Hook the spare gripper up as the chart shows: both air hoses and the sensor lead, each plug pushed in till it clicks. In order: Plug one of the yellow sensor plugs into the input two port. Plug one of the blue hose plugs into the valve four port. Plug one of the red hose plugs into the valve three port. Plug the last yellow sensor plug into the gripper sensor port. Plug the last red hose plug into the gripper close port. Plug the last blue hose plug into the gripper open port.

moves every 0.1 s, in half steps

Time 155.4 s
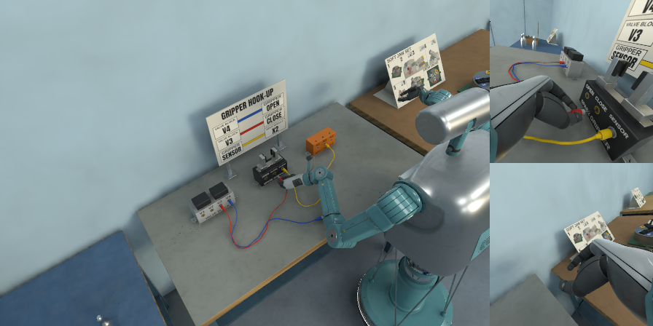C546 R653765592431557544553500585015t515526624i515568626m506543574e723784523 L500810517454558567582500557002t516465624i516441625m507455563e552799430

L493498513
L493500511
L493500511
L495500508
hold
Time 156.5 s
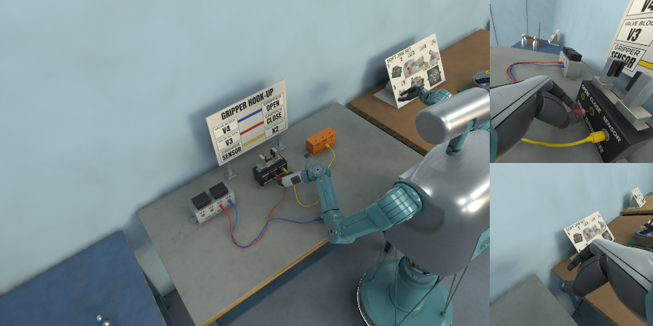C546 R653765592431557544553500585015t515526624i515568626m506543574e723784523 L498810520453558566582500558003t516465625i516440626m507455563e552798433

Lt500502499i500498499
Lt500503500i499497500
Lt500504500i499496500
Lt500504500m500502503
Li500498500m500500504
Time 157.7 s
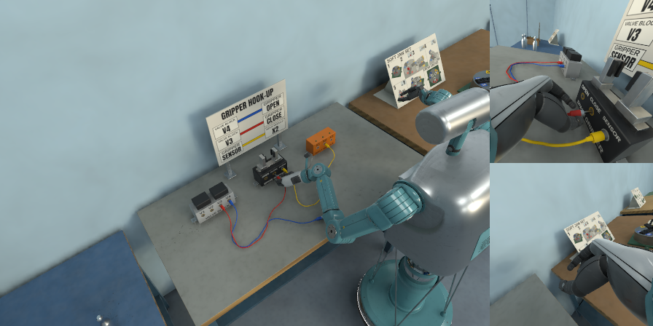C546 R653765592431557544553500585015t515526624i515568626m506543574e723784523 L498810520453558566582500558011t515471624i515435625m506456571e552798433

L500514500515508509500m500500502
L500512498511506507500m500500502
Lm500500502
hold
hold
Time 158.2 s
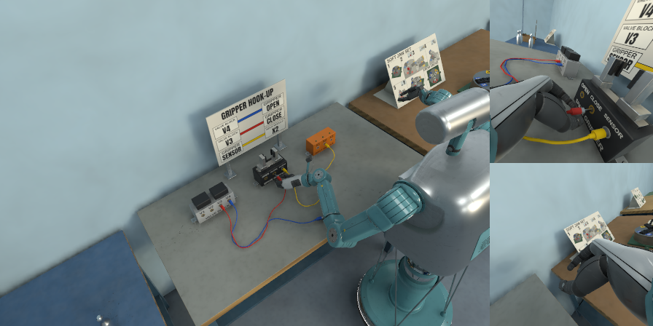C546 R653765592431557544553500585015t515526624i515568626m506543574e723784523 L498812520453551572584500554011t515471624i515435625m506456574e552799429

L500500500500502500500t500497500i500503500
L500500498500504500500t500495500i500505500
Li500505500
Lt500496500i500506500
L500500500t500496500i501506500
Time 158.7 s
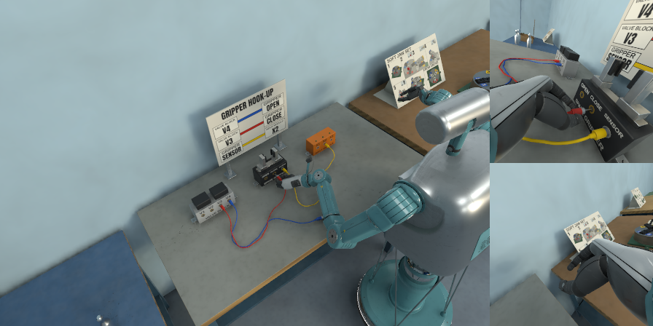C546 R653765592431557544553500585015t515526624i515568626m506543574e723784523 L498812520455551573585500553004t515467624i515440626m506456574e552799428

Lt500500499i500502500
Lt501488496i502513495m500500499
Lt503475490i505526488m500500497
Lt504466483i507533481
Lm500500497
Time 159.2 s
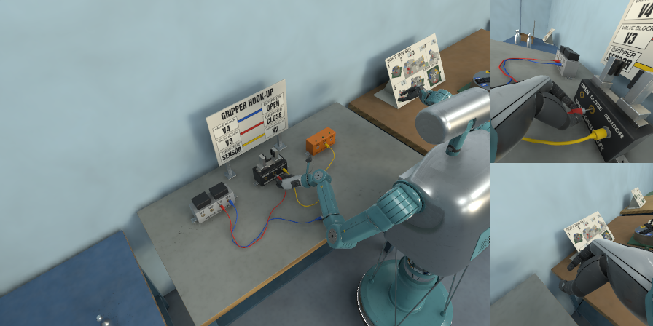C546 R653765592431557544553500585015t515526624i515568626m506543574e723784523 L498812520455551573585500553001t515466624i516443625m506456572e552799428

L500498500500502500500t504466484i507532482m500500497
L498494500494506496500m500500497
L496492500487508493500i507533482m500500497e480488499
L496492502490506495500
L496496506m500500497
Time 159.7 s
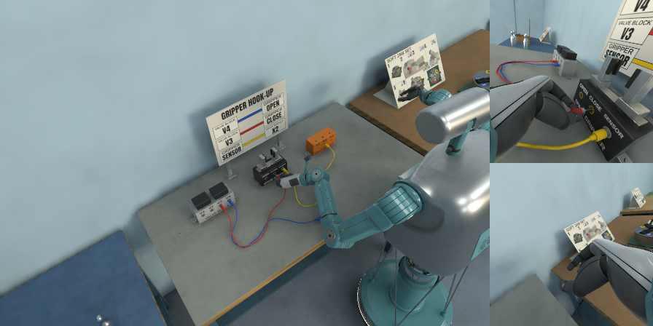C546 R653765592431557544553500585015t515526624i515568626m506543574e724784523 L497811520459557571587500550000t515465624i516443625m506456568e549797428

L497500508500500498500
L497500510
L495500512m500500497
L493500517
L493500517
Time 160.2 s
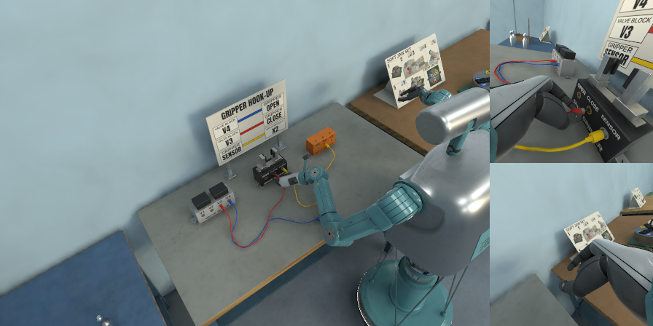C546 R653765592431557544553500585015t515526624i515568626m506543574e724784523 L496811522460558571587500550000t514465624i516443625m507456564e549797430

L497498514
L497500514
L497500512
hold
hold
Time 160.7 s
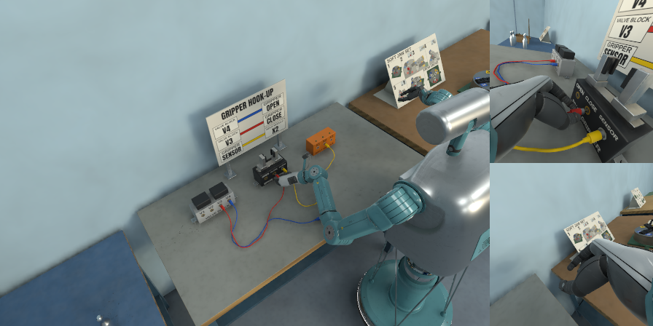C546 R653765592431557544553500585015t515526624i515568626m506543574e723784523 L496811522459558571587500550000t514464624i516443625m507456563e549797431

hold
hold
L499500512t507467484m500499499
L497500514
L495500516
L495500518
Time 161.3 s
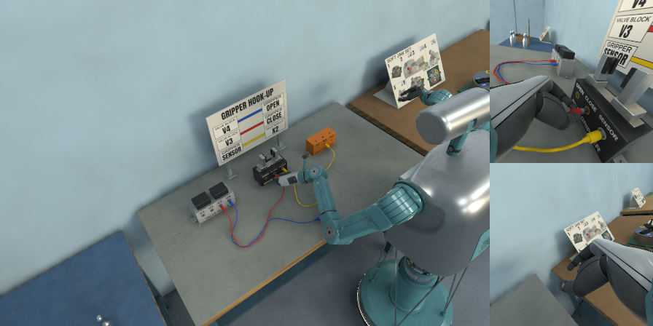C546 R653765592431557544553500585015t515526624i515568626m506543574e723784523 L496811523459558570586500550001t514464624i516443625m507455562e549796432

L493500521
L492500523t505467484
L492500523
L493498519
L495500516
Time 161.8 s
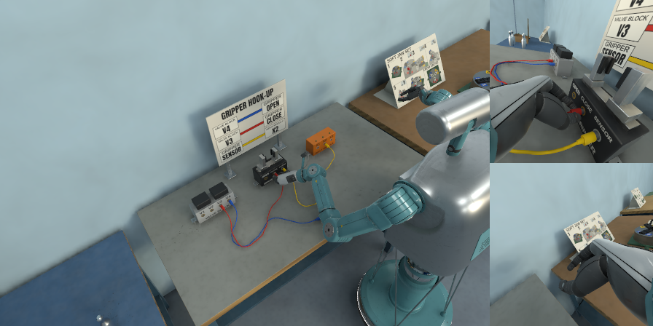C546 R653765592431557544553500585015t515526624i515568626m506543574e723784523 L495811525459558571586500550001t514464624i516443625m507455562e549796434

L495500516
hold
L497500510
L498500506
L498500502
L500500498
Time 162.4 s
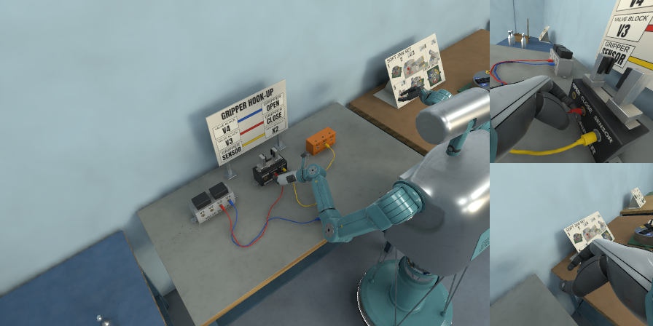C546 R653765592431557544553500585015t515526624i515568626m506543574e724784523 L495811525460558571587499550001t514464624i516443625m507455562e549796433

hold
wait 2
Lt502482494i503518493
Lt499500500i500501500
Lt500501500i500499500
Lt500501500i500499500
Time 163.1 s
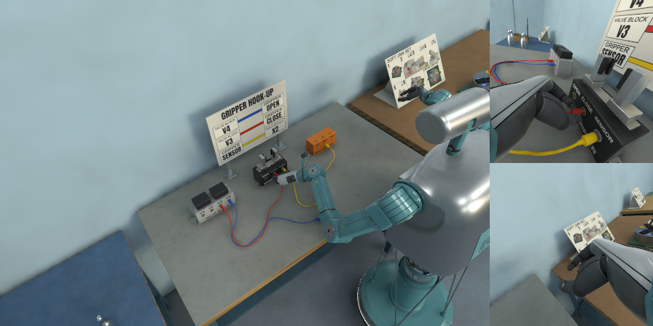C546 R653765592431557544553500585015t515526624i515568626m506543574e724784523 L495811525460558571587499550004t514467624i516441626m507455562e549796433

Lt501501499i500498499
Lt501502499i500498499
Lt501508500i500491500m500501504
Li499492500
Lt500505501m500501508
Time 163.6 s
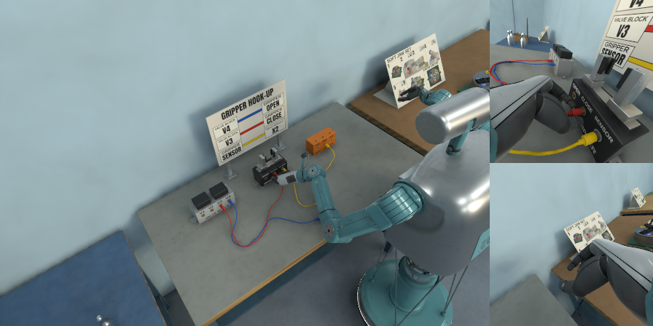C546 R653765592431557544553500585015t515526624i515568626m506543574e724784523 L495811525460558571587499549015t515474624i515433625m507456566e549796433

Li500499500m500500505
Lm500500504
Lm500500502
Lm500500502
Lm499500502
Lm499500502
Lm500500502
L502494496m500500502
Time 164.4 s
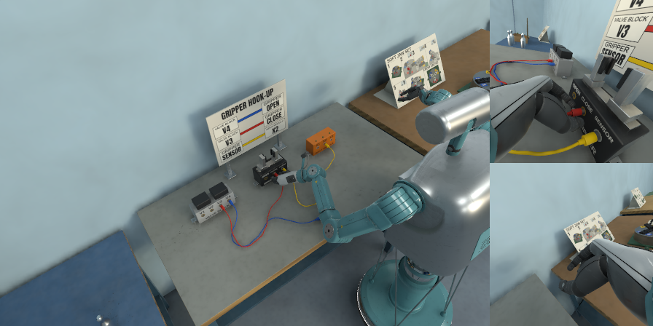C546 R653765592431557544553500585015t515526624i515568626m506543574e724784523 L495811525460558571587499549015t515475625i516432625m506456573e549796433

L507480487
L514464473e488502477
L523448458498504500500
L527446450496512500500
L524450446490522499500
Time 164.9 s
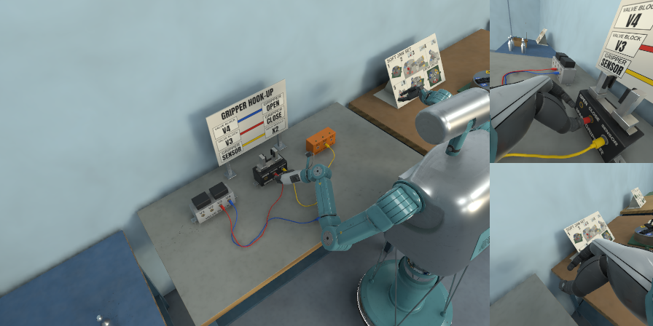C546 R653765592431557544553500585015t515526624i515568626m506543574e723784523 L500799515464559572590500544015t515475625i516432625m506456574e546797425

L518460449486532499500
L513470455486536499500e457472427
L509476459486536499500e457464429
L507476461486536499500e459460433
L509478463486536499500e461456435
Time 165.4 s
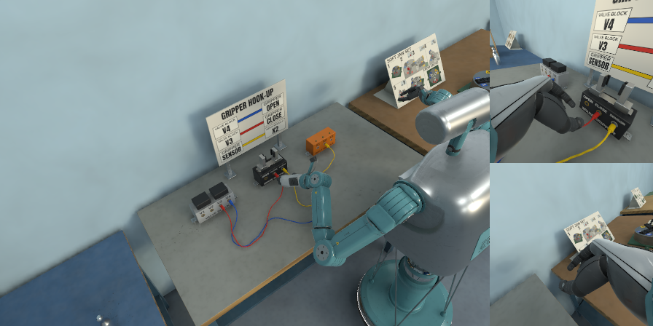C546 R653765592431557544553500585015t515526624i515568626m506543574e724784523 L504792503488569571599504513015t515475625i516432625m506456574e536789406

L509480463486536499500
L507482463488536499500
L507486463490536497500
L507490461490536497500
L509494461492536497500
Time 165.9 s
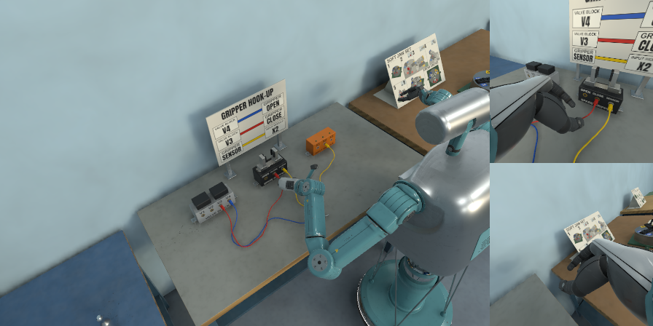C546 R653765592431557544553500585015t515526624i515568626m506543574e724784523 L508789493512576564598502479015t515475625i516432625m506456574e528774388

L509500461494536496500
L507504461498538496500
L507508461500538494500
L509514463500538494500
L509518463501538492500
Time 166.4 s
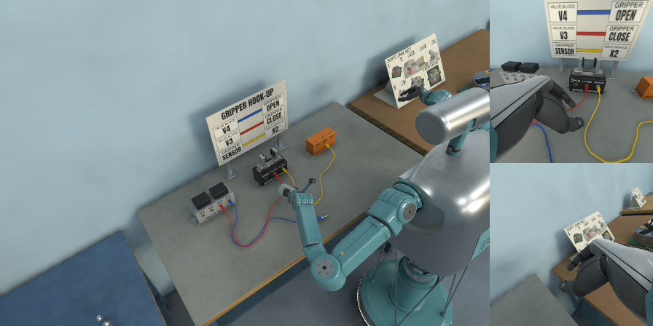C546 R653765592431557544553500585015t515526624i515568626m506543574e724784523 L511790483534576555586498450015t515475625i516432625m506456574e528757372

L509522463503536492500
L507528461505536492500
L507532461507536489500
L509534463509536489500
L512534465509536489500
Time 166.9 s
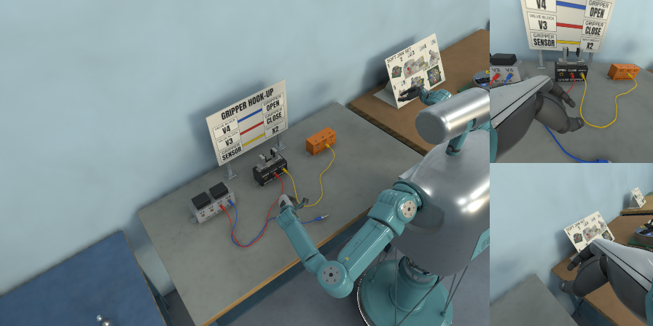C546 R653765592431557544553500585015t515526624i515568626m506543574e723784523 L514799472559569543563495422015t515475625i516432625m506456574e532759367

L510534465509536489500
L510536465509536489500
L512536467509534489500
L510532469509532491500
L508526475508526493500
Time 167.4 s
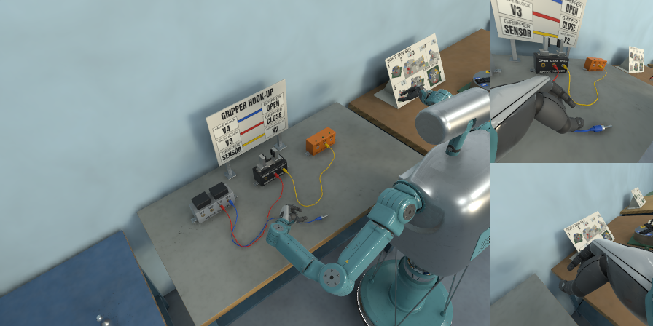C546 R653765592431557544553500585015t515526624i515568626m506543574e723784523 L518807462575559528536499407015t515475625i516432625m506456574e535770372

L507518483506518494500
L503510490502512496500
hold
hold
L500500500500500500500
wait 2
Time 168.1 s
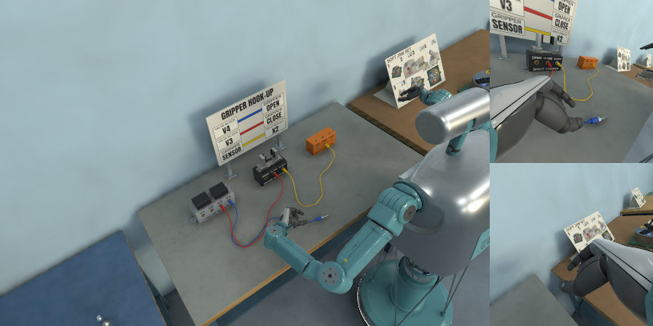C546 R653765592431557544553500585015t515526624i515568626m506543574e723784523 L518809460579557524529500404015t515475625i516432625m506456574e534772375

L523510506
L545520513
L559524516500498500500
L561526518
L551530514
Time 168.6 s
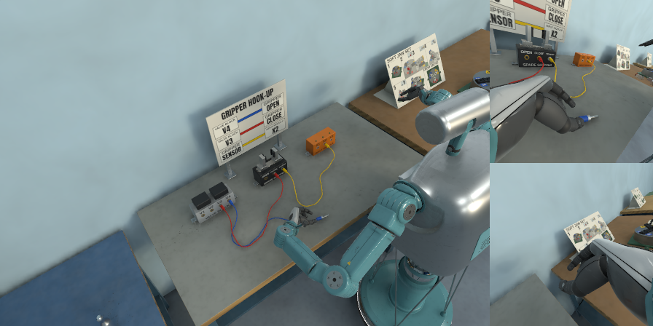C546 R653765592431557544553500585015t515526624i515568626m506543574e723784523 L530814464579557524529500404015t515475625i516432625m506456574e539775372

L537534511
L519530507
L506522502
L500512500500500502500
L500506500
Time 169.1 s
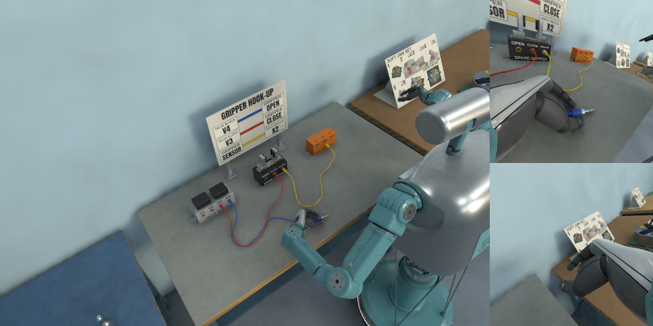C546 R653765592431557544553500585015t515526624i515568626m506543574e723784523 L535820465578557524530500404015t516475625i516432625m506456574e542779373

hold
hold
L500504498504500502500t499494500i500504500
L500506498506500502500
L502506500506498502500i499505500
L502506500506500502500t497494500i499505500
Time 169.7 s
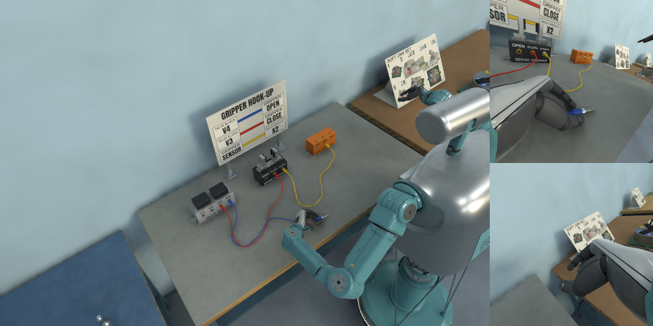C546 R653765592431557544553500585015t515526624i515568626m506543574e723784523 L534820465578557527530504405010t518470625i516435626m506456574e543780372

L502506498504500502500t497495500i500505500
Lt497494500i501506500
Lt497494499i501507499
L500506500t496493499i500507499
Lt497495498i500505498
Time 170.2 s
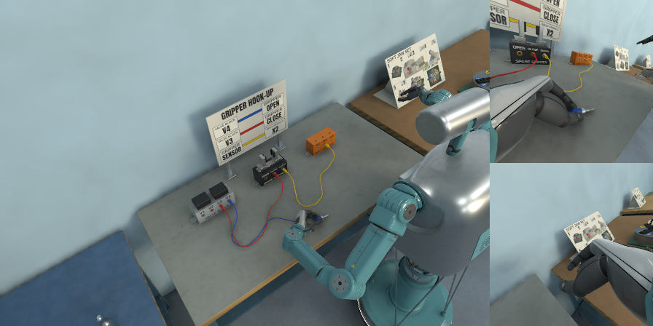C546 R653765592431557544553500585015t515526624i515568626m506543574e723784523 L535820465577557528530506405003t519466625i516440626m506456574e544781372

Lt497489496i501510496m500500498
Lt498484494i502515494m500500497
L500502498t499483494i503516494
L500482498m500500497
L498456500498498502500m500500497e487472483
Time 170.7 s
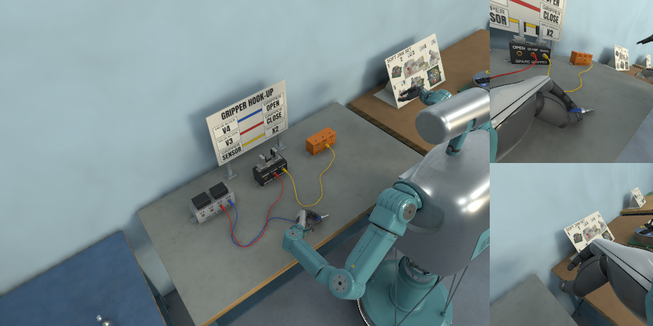C546 R653765592431557544553500585015t515526624i515568626m506543574e723784523 L535820465577557528530506405000t518464624i516441625m506456572e544780372

L490440507496488504500t499489496i501511496m500500497e484458475
L485442513492478505500t499493498i500508498m500500497
L481454517490470507500t500493498m500500497
L479466518490466507500t500491497i501509497m500500497
L479472518490466507500t500492498i501508498m500500497
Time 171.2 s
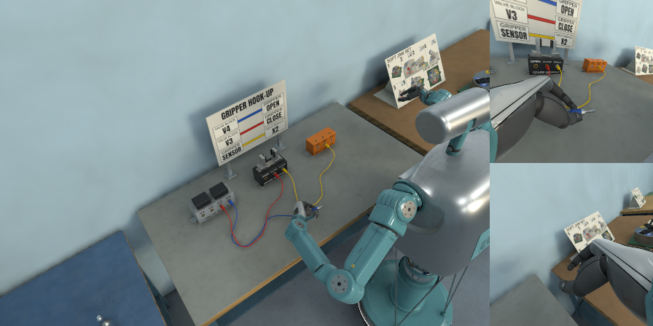C546 R653765592431557544553500585015t515526624i515568626m506543574e724784523 L530806469567563539549501413001t517465625i516441626m506456567e540768365

L477474520491466509500t501492498m500500497
L479476522489466509500m500499498
L481476521490466507500
L481476521492466507500
L479478520492466507500e495506508
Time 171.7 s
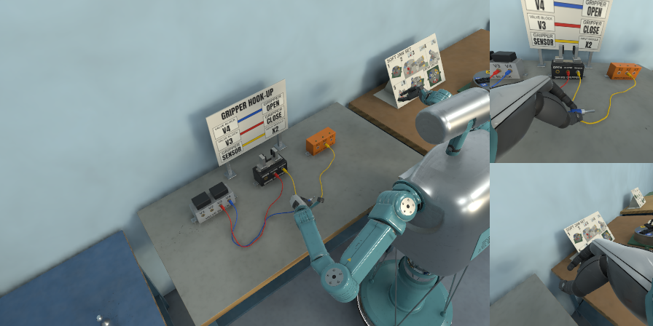C546 R653765592431557544553500585015t515526624i515568626m506543574e723784523 L525800474550571549571498430002t517465625i516441626m506455564e535757363

L477480522492464507500t501491497i501508497
L475482522492462507500t501489497i501510497m500500499
L475484522494462506500t501488496i502511496
L475488522498464504500t501487495i502513495
L475490522500464504500t501489496i502512496
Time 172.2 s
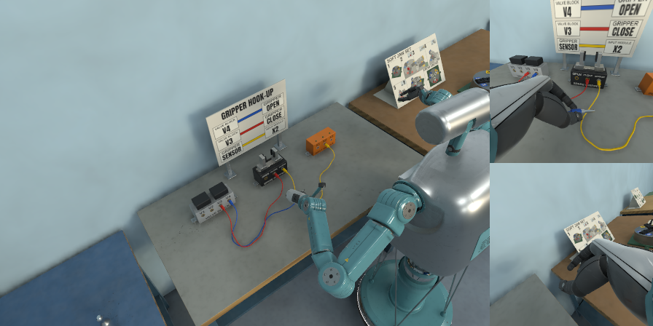C546 R653765592431557544553500585015t515526624i515568626m506543574e723784523 L517795481526577559592500460001t517464625i516441626m506455563e534766370

L477494522500464504500t501490497i501510497
L478496524502464504500t501492498i501507498
L478498524506464504500
L478502524508464503500e514554553
L477506522508464501500
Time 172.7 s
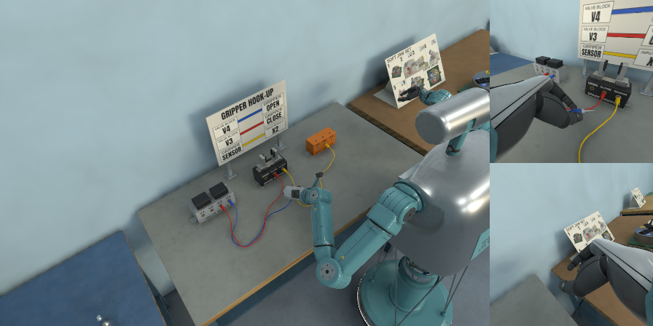C546 R653765592431557544553500585015t515526624i515568626m506543574e723784523 L510794487505575566599503489002t518465625i516441626m506455563e535779383

L477508522510464501500
L478512524512466501500
L480512524512466503500
L479512522512466503500
L478514524514466501500e526534556
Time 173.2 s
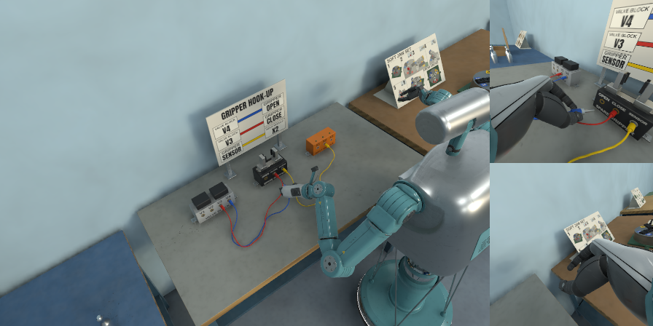C546 R653765592431557544553500585015t515526624i515568626m506543574e723784523 L503796493481568571597504522002t518465625i516441626m506455563e542793398

L476518528514466501500
L472524532512466503500
L472530536512468503500i501508497
L475536538510478501500
L474538536506488502500t501490497i502510497
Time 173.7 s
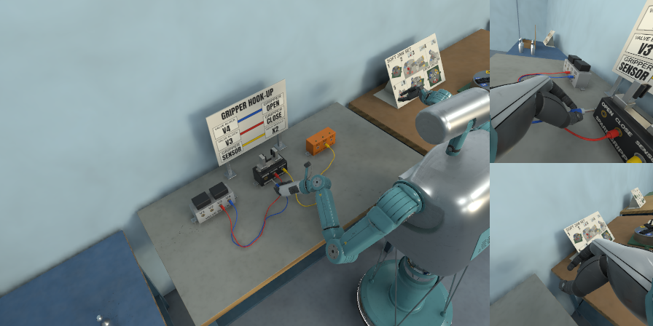C546 R653765592431557544553500585015t515526624i515568626m506543574e723784523 L495802501459559570586501551002t518465625i516441626m506455563e549799414

L478538534502494500500t501488496i502511496
L482534529t501486496i502513496e498496526
L487522521t501485495i502514495
L491510511t501484494i502515494
L496502506t500487495i502514495
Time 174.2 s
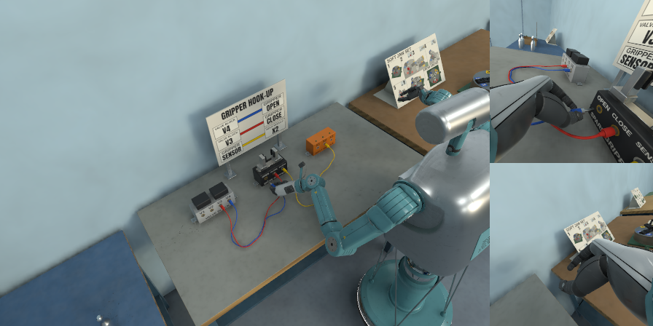C546 R653765592431557544553500585015t515526624i515568626m506543574e723784523 L490811509456558569584500554001t519464625i516441626m506455563e550799421

Lt500492497i501509497
Lt500493498i501507498
hold
hold
L494500504500504502500
L491500511500506502500
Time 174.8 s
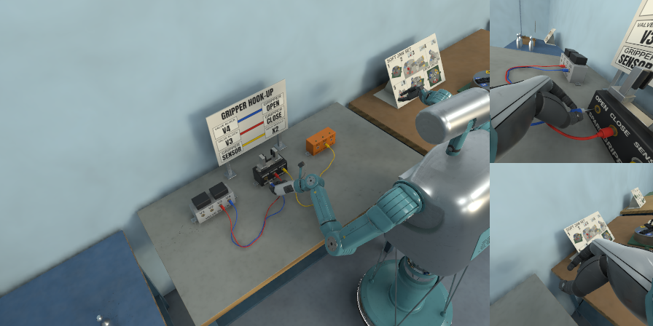C546 R653765592431557544553500585015t515526624i515568626m506543574e724784523 L490811510457557569585500553002t518465625i516441626m506455563e549799421

L491500513
L493498513
L493498513
L493500513
hold
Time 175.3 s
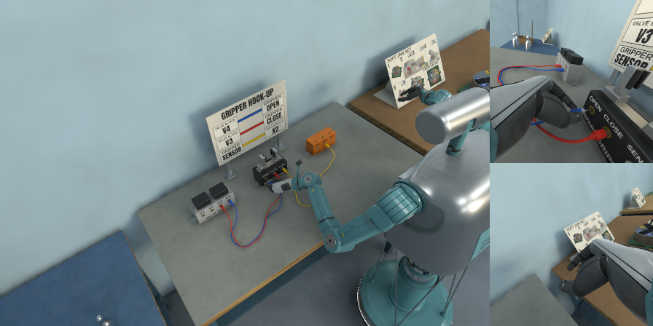C546 R653765592431557544553500585015t515526624i515568626m506543574e724784523 L487811513457557570586500552002t518465625i516441626m506455563e548798424

L498500502
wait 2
L498498502t500489497i501510497
hold
L498500504i502511496
L498500506
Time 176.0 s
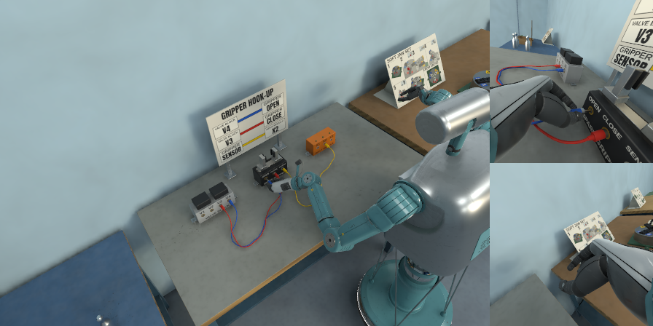C546 R653765592431557544553500585015t515526624i515568626m506543574e724784523 L487810514457557570586500552001t518464625i516441626m506455563e548798425

L497500508
L497500508t501486495i502513495
L497500510t502484494i503515494
L495500510t503482493i503517493
Lt503480492i504519492
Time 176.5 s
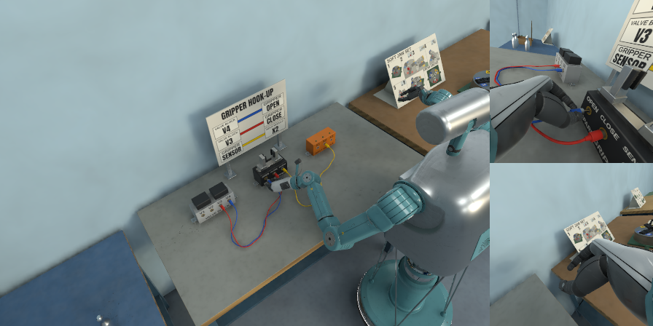C546 R653765592431557544553500585015t515526624i515568626m506543574e723784523 L486810515457557570586501552001t518464624i516442625m506455563e548797426

Lt503478491i504522491
Lt502477491
Li503523490
hold
Lt502483494i503517494
L500500500t501494498i501506498
Lt500501500i500499500
L498500498t500501500i500499500
